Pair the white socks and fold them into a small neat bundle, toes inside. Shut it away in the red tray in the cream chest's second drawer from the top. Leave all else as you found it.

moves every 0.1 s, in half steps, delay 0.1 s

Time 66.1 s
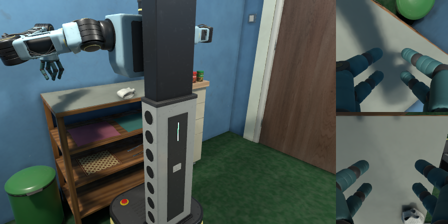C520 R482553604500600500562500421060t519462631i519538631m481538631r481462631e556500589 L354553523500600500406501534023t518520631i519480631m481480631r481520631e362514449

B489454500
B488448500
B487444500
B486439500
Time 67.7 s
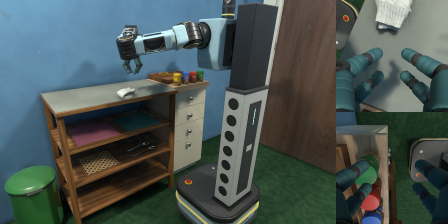C520 R578553649500600500562500422060t519462631i519538631m481538631r481462631e651500634 L451552568500600499406500534023t518520631i519480631m481480631r481520631e456514493

B493469500
B495477500
B497485500
hold
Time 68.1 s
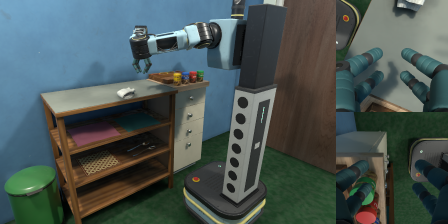C520 R590553654500600500562500422060t519462631i519538631m481538631r481462631e664500640 L462552574500600499406500534023t518520631i519480631m481480631r481520631e469514499

hold
hold
hold
hold
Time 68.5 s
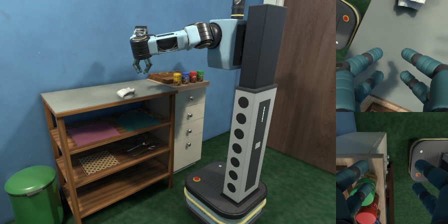C520 R589553654500600500562500422060t519462631i519538631m481538631r481462631e665500641 L462553573500600500406500534023t518520631i519480631m481480631r481520631e471514499

hold
hold
hold
R502510479 L487506482500502500500t500504500i500496500m500496500r500504500
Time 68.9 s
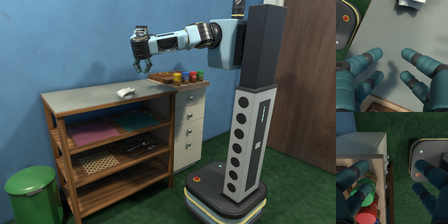C520 R590553655500600500562500422060t519462631i519538631m481538631r481462631e665500640 L462552574500600500406500534023t518520631i519480631m481480631r481520631e471514499

R505526458 L473512465500504500500t500516500i500484500m500484500r500516500
R506550427 L456522443500506500500t500527500i500473500m500473500r500527500
R506572405501500501500 L443528428500508500500t500535500i500465500m500465500r500535500
R496598398510500508500 L435532419501510501500t500527500i500469500m500469500r500531500
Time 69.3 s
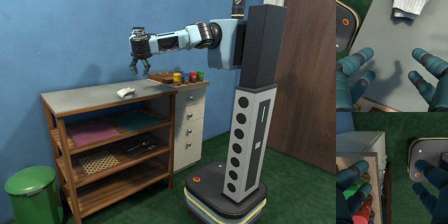C520 R590558648500600500562500422060t519462631i519538631m481538631r481462631e666501640 L458555568500600500407501536060t518539632i519463632m481463632r481537632e471513495

R483618404519500515500 L429532416501512501500t500518499
R467632419529500523500 L429534413501512501500i500490499r500510499
R455640433534500529500 L430532415500510500500
R448644439537500532500e439572523 L440528425500508500500
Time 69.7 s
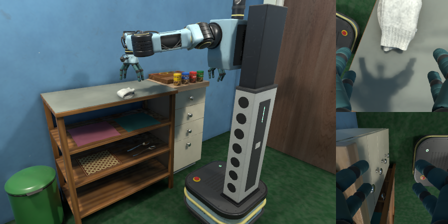C520 R587577634493599512561514422060t519462631i519538631m481538631r481462631e666506640 L446560555500600500409500542108t518563631i519438632m481438631r481562632e474510484

R446648444538498533500e424590518 L452522441499508501500
R443648446539498534500e413604509 L471514462
R442648450539498534500
R440642457543498539500 L496500493
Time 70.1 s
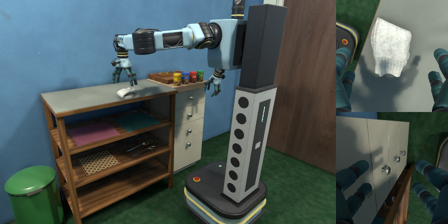C520 R578601626477592532557540428060t519462631i519538631m481538631r481462631e654519643 L439564546500600500411500546109t518563631i519437631m481437631r481563631e476508479

R439634463549498542500
R436626471559498547500
R434620478563498551500
R431614484567498553500e401626388
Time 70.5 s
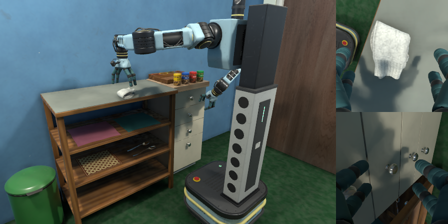C520 R567623622459572555545569443060t519462631i519538631m481538631r481462631e640540637 L438564545500600500411500546109t518563631i519437631m481437631r481563631e476507478

R431608487567498553500e395616363
R440590490557498545500
R451566493545498538500
R469536496529498523500
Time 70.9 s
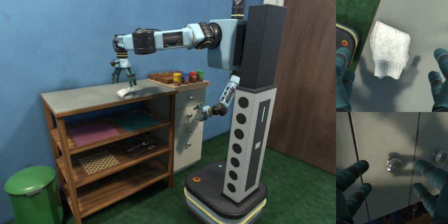C520 R557639620443536574522593472060t519462631i519538631m481538631r481462631e624560617 L438564545500600500411500546109t518563631i519437631m481437631r481563631e476508478

R484516501
hold
hold
R501500501
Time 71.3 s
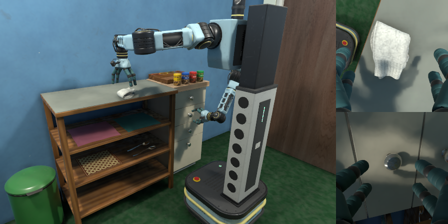C520 R553642620440525576516597481060t519462631i519538631m481538631r481462631e618565605 L438564545500600500411500546109t518563631i519437631m481437631r481563631e476508478

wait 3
R503500503
L506498500
hold
hold
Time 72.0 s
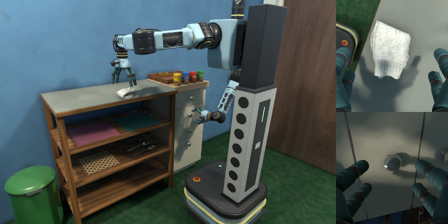C520 R554642620440525576516597481060t519462631i519538631m481538631r481462631e618565605 L439564545500600500411500546109t518563631i519437631m481437631r481563631e476508478

L503498500
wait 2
R495502507t500505500i500495500m500495500r500505500 L500508497
R489504515 L499520496500502500500
R480506523t500505500i500495500m500495500r500505500 L497532494500506500500
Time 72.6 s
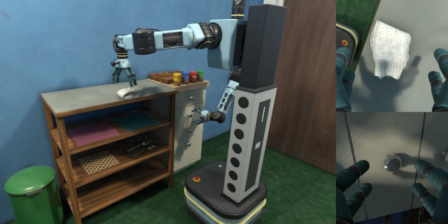C520 R553643621440525576516597481056t519464631i519536631m481536631r481464631e618565605 L439565545500600500411500546109t518563631i519437631m481437631r481563631e476508478

R477508529t500505500i500495500m500495500r500505500 L499538496
R474510531t500505500i500495500m500495500r500505500 L499542496501506501500
R474510534t500505500i500495500m500495500r500505500 L500544497
R474510534t500505500i500495500m500495500r500505500 L500546497
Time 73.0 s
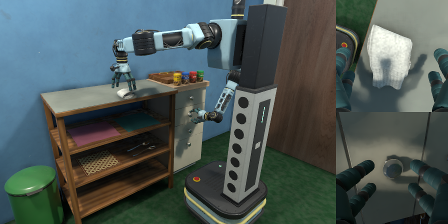C520 R549644626440525576516597481044t519470631i519531631m481531631r481469631e615564604 L438571544500600500412500548110t518563631i519437631m481437631r481563631e476509478

R476510533t500505500i500494500m500495500r500506500 L501544499
R477508531t500505500i500494500m500495500r500506500 L501540499
R482506527t500505500i500494500m500495500r500506500 L503534500
R488504516t500505500i500494500m500495500r500506500 L504522499
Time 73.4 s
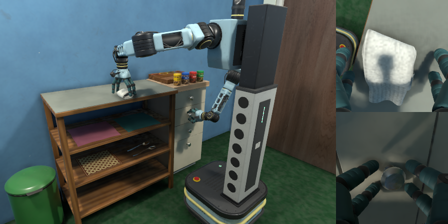C520 R545646631440525576516597481032t519476631i519525631m481526631r481475631e611564601 L438579544500600500413500549110t518563631i519437631m481437631r481563631e476510479

Rt500504500i500494500m500495500r500505500
Rt500504500i500494500m500495500r500505500 L501504501
Rt500504500i500494499m500495500r500504500
Rt500503501i500494500m500495500r500504500
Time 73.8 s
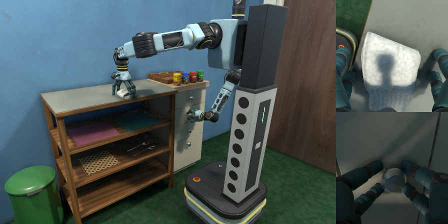C520 R544646631440524576515597481020t519482630i519518631m481520631r481482631e610565599 L438581544500600500413500549110t518563631i519437631m481437631r481563631e476511479

Rt500503501i500499500m500495500r500504501
Rt500503501m500495500
Rt500503501m500495500r500503501
Rt500503501m500495500r500504501 L501498501
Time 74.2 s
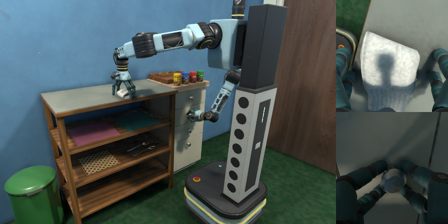C520 R544646632440524576515597481013t519487630i519517632m481514631r481487631e610565599 L438581544500600500413500549110t518563631i519437631m481437631r481563631e476511479

Rm500495500r500504500
Rt500498500m500495500r500504500
Rm500497500r500505500
R498500507499500501500m500501500
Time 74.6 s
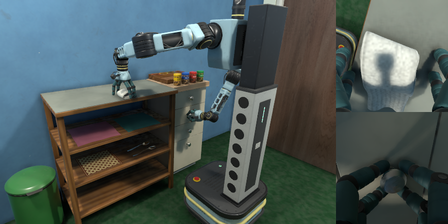C520 R544646632440525576516597481011t519490630i519517631m481510631r481491631e610565599 L438581544500600500413500549110t518563631i519437631m481437631r481563631e476511480

Rt500499501i500498499m500498499r500500499
Rt500510496i500480491m500480490r500515491
Rt500521489i500464478m500465476r500530478 Lt500485501i500506501m500506501r500494501
Rt500527482i500458468m500458464r500538467 Lt500471503i500519504m500519504r500481504
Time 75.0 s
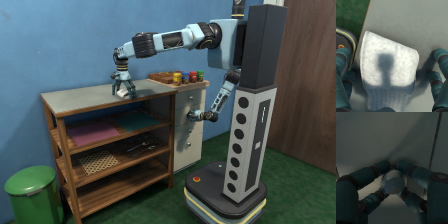C520 R544646632440525576515597481003t519493628i519512630m481507630r481495629e610564599 L438581544500600500413500549109t518563631i519437631m481437631r481563631e476511479

Rt500522485i500463472m500460465 Lt500467502i500520504m500520504r500480504
Rt499518488i500468476m500462469r500533473 Lt500473499i500520503m500520503r500480503
Rt499513493i500475484m500468477r500527481 L501498499i500517501m500518501r500483501
Rt499514492i500472482m500466475r500529479 Li500516500m500515500r500486500
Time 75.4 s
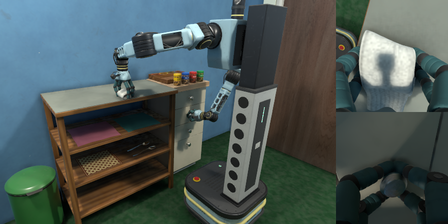C520 R544647633440525576515597480000t519497626i519507628m481506630r481497628e610564600 L438581544500600500413500549054t518527633i519457635m481457635r481542635e476511479

Rt500517489i500469477m500463470r500533474 Li500519499m500518499r500484499
Rt500520487i500466473m500460466r500535470 Lt500499499i500519498m500519498r500484498
Li500518497m500517497r500485497
Lm500508497r500494497
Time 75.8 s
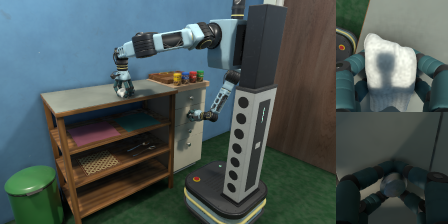C520 R544647633440525576515597480000t519497627i519508628m481506630r481497628e610564600 L438581544500600500413500549032t518523631i519475635m481476635r481526634e476511479

Li500509497m500501497
Lr500500498
Lm500497499r500501499
hold
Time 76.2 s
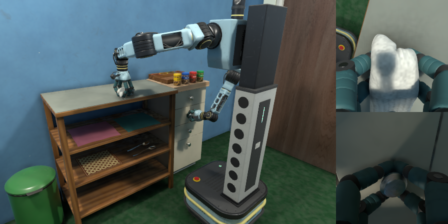C520 R544647633440525576515597480000t519497627i519507628m481506630r481497628e610564600 L438581544500600500413500549022t518523631i519485632m481479631r481522632e476511479

hold
hold
hold
L503498497
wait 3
R506498492 L504480499
R509498486 L506462500
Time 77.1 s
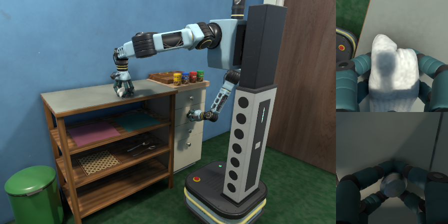C520 R544647633440525576515597480000t519497627i519507628m481506630r481497628e610564600 L438581544500600500413500549021t518523631i519485632m481478631r481523632e476511479

R515498481 L521446505500502500500
R517498477 L539440513501504501500
R521498470 L570434523503508500500
R527498462t499520486i500465471m500461465 L595434533504512502500
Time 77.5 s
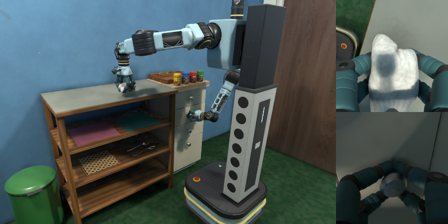C520 R544647632440525576515597480000t519497627i519507628m481506630r481497628e610564600 L441573546499600500413499550021t518523631i519485632m481478631r481523632e476509478

R536498451 L616438538506516500500
R545498440 L627448544507518502500
R551498432 L632466547507518502500
R557498423 L635482550507518502500
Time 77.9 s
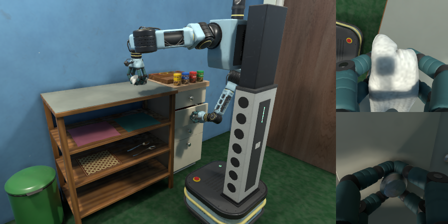C520 R550647625440525576515597480000t519497627i519507628m481506630r481497628e614565601 L459564552498600504418496557021t518523631i519485631m481478631r481523632e477506476

R565498417 L638500550506520500500
R568498411e528510474 L641512551506520500500e484532545
R569498410e526512469 L641522551506520500500
R569498410t500518488i500468475m500463469r500533473e523512463 L639524552507520502500
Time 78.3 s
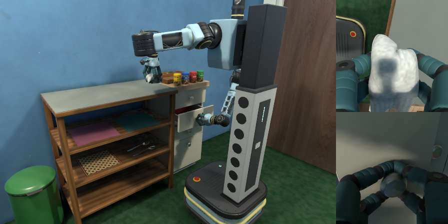C520 R560647612440525576515597480000t519497627i519507628m481506630r481497628e619567599 L480564561497600507424493565021t518523631i519485631m481478631r481523632e475510480

R566498415i500467474m500462468r500534472 L638526551507518502500
R560498421t500519487i500465472m500461466r500535470 L636526549507518502500
R550498436t499515491i500470479m500465473r500530477 L635526548507518502500
R538498452t499512493i500475484m500470479r500526482e523508466 L629526547507518502500
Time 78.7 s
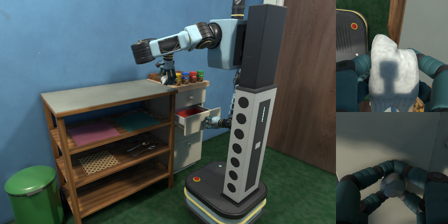C520 R570647599440525576515597480000t519497627i519507628m481506630r481497628e624568594 L502568569496599510432490572021t518523631i519485631m481477631r481523632e473519492

R523498471t499513492i500473482m500468477r500528480e518504475 L609520539506516500500
R513498485e512504486 L584514530506512500500
Ri500474483m500469478r500527482 L552508518
Rt500515491i500471480m500466475r500529479
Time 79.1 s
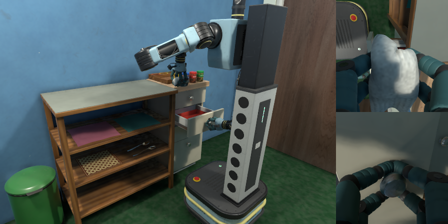C520 R574647594440525576515597480000t519497627i519508628m481506630r481497628e627569590 L518572576497599513438487577021t518523631i519485631m481477631r481523632e475528507

Rt500518489i500468476m500463470r500533474
Rt500520486i500465471m500460465r500535469 L504500499
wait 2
Rt499519487r500535470
hold
L501500499
hold
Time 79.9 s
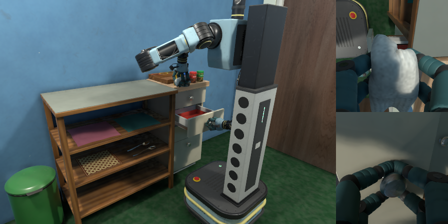C520 R574647594440525576515597480000t519497626i519507628m481506630r481497628e627569590 L520572577497599514439487578021t518523631i519485631m481477631r481523632e475530510

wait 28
Rt500517489i499468475m500463470r500533474
Rt500513493i499473482m500468477r500528481
Rt500511494i499475484m500470479r500526483
Rt499513493i499473482m500468477r500528481
Rt499512493i499474483m500469478r500526482
Rt499515491i499471479m500466474r500529478
Rt500517488i499468475m500463470r500533474
Rt500520486i499465471m500460465r500535469
Rt500517489i499468475m500463470r500533474
Rt499518488i499466473m500462468r500534472
Ri499467473
Rt499513492i499473481m500468476r500528480 L503500500
Rt500513493i499473482m500468477 L514506512
Rt500511494i499475484m500470479r500526483 L528514528
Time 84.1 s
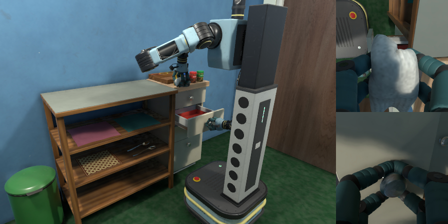C520 R574647594440525576515597480000t519497627i519507628m481506630r481497628e627569590 L520572577497599514439487578021t518523631i519485631m481477631r481523632e475530510

Rt500513492i499473481m500468476r500528480 L550526555
Ri499473481 L570538577
Ri499473481 L585548593
Rt499514491i499471479m500466474r500529478 L593554599
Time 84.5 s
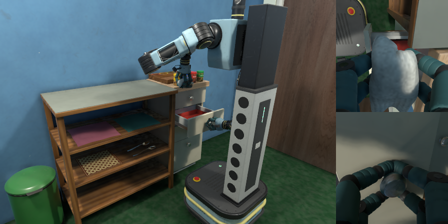C520 R574647594440525576515597480000t519497627i519508628m481506630r481497628e627569590 L526576584497599514439487578021t518523631i519485631m481477631r481523632e479534520

Rt499517489i499468475m500463470r500533474 L593566599
Rt499519487i499465471m500460465r500535470 L590580594
Ri499465471 L580600582
Ri499465471 L569616570
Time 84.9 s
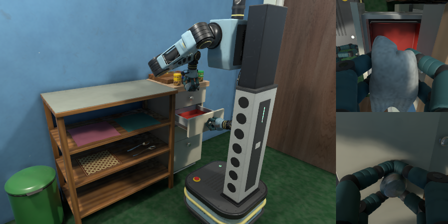C520 R574647594440525576515597480000t519497627i519507628m481506630r481497628e627569590 L540587600497599513438488578021t518523631i519485631m481477631r481523632e490541538

Rt500519487i499465471 L555630555
R501498499 L545638543
L532638536
L523634531
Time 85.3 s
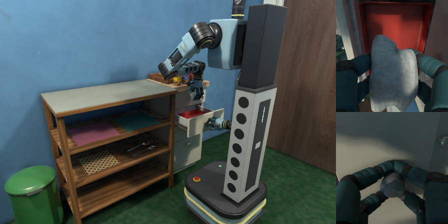C520 R574647594440525576515597480000t519497626i519507628m481506630r481497628e627569590 L550606610497599513438488578021t518523631i519486631m481477631r481523632e502547545

Rt499519487i499465471 L510626529
Ri499465471 L499616525
Ri499465471 L490602522
Ri499465471 L488592519
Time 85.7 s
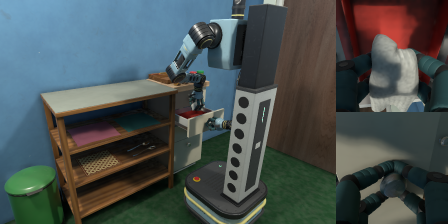C520 R574647594440525576515597480000t519497626i519507628m481506630r481497628e627569590 L552627616497599513439488578021t518523631i519486631m481477631r481523632e512551548

Ri499465471 L488578514
Ri499465471 L491566508
L493556504
L496550501
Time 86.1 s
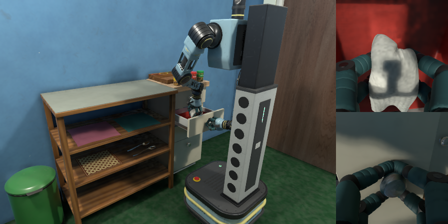C520 R574647594440525576515597480000t519497626i519507628m481506630r481497628e627569590 L551641619497599513439488578021t518523631i519486631m481477631r481523632e521553550

L499536499
hold
hold
hold
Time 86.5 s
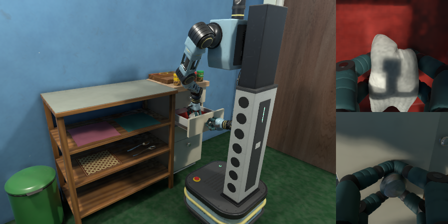C520 R574647594440525576515597480000t519497626i519507628m481506630r481497628e627569590 L550648619497599514439487578021t518523631i519486631m481477631r481523632e526553551

hold
hold
Lt500510500i500500497m500490499r500510499
Lt500527500i500488500m500481501r500519501
Li500482503m500481501r500519501
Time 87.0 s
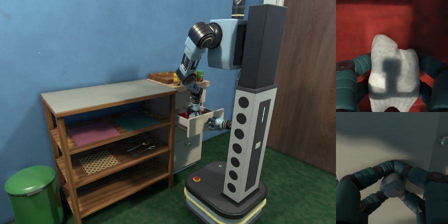C520 R574647594440525576515597480000t519497626i519507628m481506630r481497628e627569590 L550648619497599514439487578026t518528631i519486630m481473631r481527631e526553551

Li500481503m500481500r500519500
Li500481502m500486499r500513499
Li500484500m500491499
L500500500i500483499
